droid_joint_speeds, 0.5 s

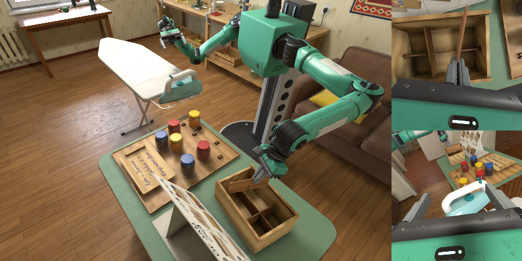R joints 40 29 -7 108 -75 87 -30, 558 -157 324, 4 96 -28, 99 -7 -10, 110. L joints 84 87 -84 81 -85 70 -17, 552 697 162, 34 -6 -94, -17 -98 0, 3. Torso joints 584. Base. Camera 916 1042 803, -28 -69 -67, -93 38 -1

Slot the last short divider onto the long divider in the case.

[0.00, 0.00, 0.00, 0.00, 0.00, 0.00, 0.00, 0.00, -0.10, 0.01, -0.05, 0.14, -0.22, -0.18, 0.68, 1.00, 0.000, 0.000, 0.000, 0.000]
